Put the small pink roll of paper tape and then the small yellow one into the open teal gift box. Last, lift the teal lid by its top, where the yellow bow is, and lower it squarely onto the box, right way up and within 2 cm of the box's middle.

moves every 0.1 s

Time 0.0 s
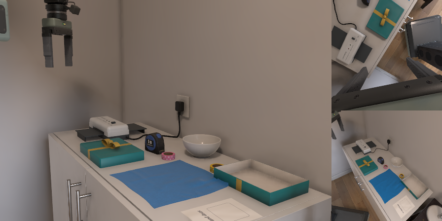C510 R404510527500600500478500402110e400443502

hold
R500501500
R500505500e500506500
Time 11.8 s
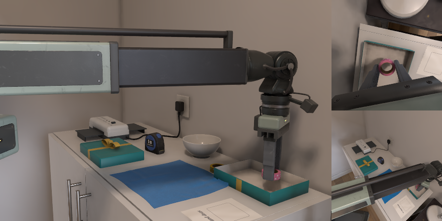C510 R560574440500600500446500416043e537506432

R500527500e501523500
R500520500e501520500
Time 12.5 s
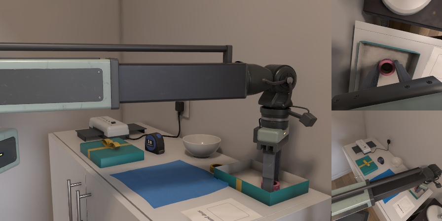C510 R560581440500600500446500416043e537514432

R500500500500500500521
hold
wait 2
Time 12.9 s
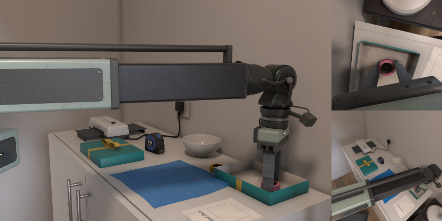C510 R561581440500600500446500416043e537514432

hold
hold
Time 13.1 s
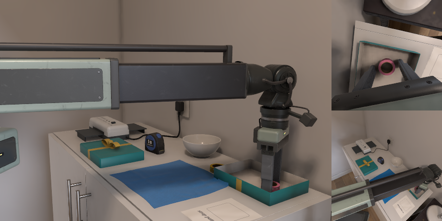C510 R561581440500600500446500416064e537514432

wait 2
R499499500
R499494500e501494500
R500485500e501486500
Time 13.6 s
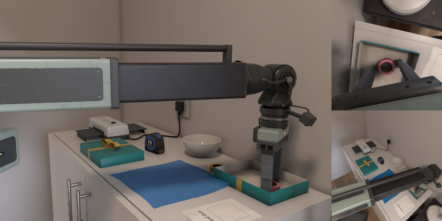C510 R560580440500600500446500416064e537513432

R500477500e502479500
R500474500e501477500
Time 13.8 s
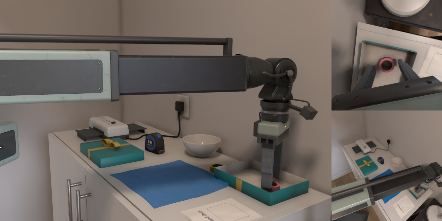C510 R560576440500600500446500416064e537509432

R500476500e501477500
R500481500e501481500
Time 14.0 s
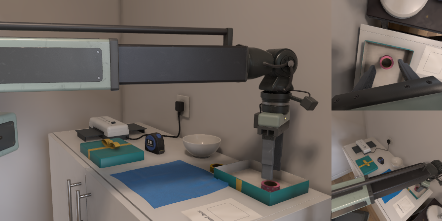C510 R560571440500600500446500416064e537504432

R500490500e501490500
hold
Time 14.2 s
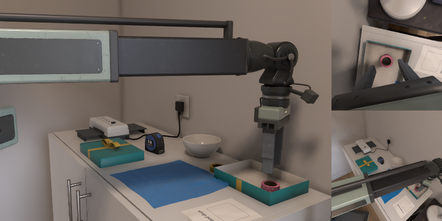C510 R560568440500600500446500416064e537501432

hold
R495500506500502500500
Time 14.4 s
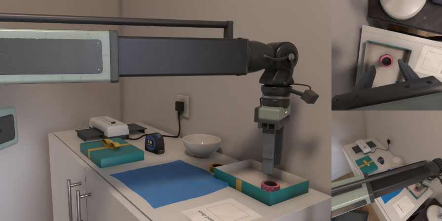C510 R560568440500600500446500416064e537501432

R489500513500504500500
R479499527500507500500
